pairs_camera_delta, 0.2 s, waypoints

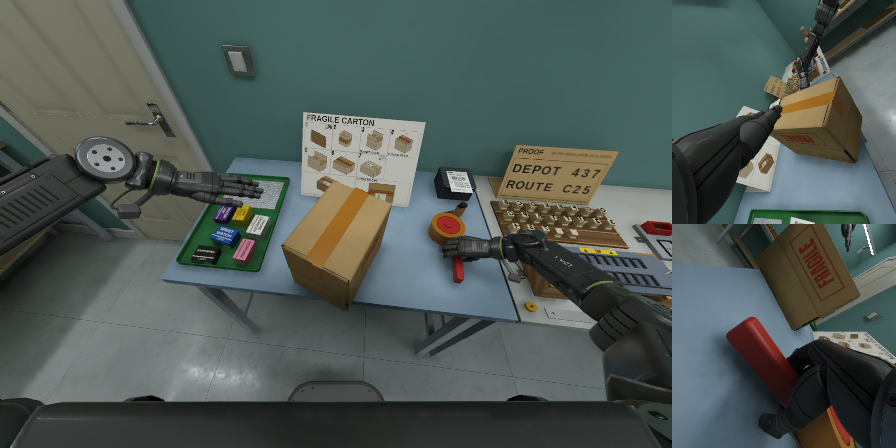R 378 105 754, -13 35 93, -96 -27 -3, 52, tips 13 2 103, 18 67 105, 3 66 105, -10 67 102, -23 69 92. L -241 -27 517, 17 56 81, -93 37 -6, 24, tips 46 -87 62, 23 -120 82, 3 -127 88, -15 -122 82, -33 -103 72. Base. Head 0 52. Camera 1529, 0 -61 -79

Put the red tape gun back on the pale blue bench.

R: position x=+1 y=-14 z=-17 rotation rx=-0.1 ry=-0.1 rz=+0.1 grip=+6 thumb thumb_x=+2 thumb_y=-6 thumb_z=-1 index index_x=+0 index_y=+0 index_z=+0 middle middle_x=+0 middle_y=+1 middle_z=+0 ring ring_x=-1 ring_y=+0 ring_z=+0 little little_x=+0 little_y=+0 little_z=+0 | L: position x=+1 y=-1 z=+1 rotation rx=-0.1 ry=+0.0 rz=+0.0 thumb thumb_x=+1 thumb_y=-1 thumb_z=+0 index index_x=+0 index_y=+0 index_z=+0 middle middle_x=+0 middle_y=-3 middle_z=-4 ring ring_x=+0 ring_y=+1 ring_z=+1 little little_x=+0 little_y=+0 little_z=-1 | base forward=+0 left=+0 turn_left=+0.0 | head pan=+0.1 tilt=+0.0
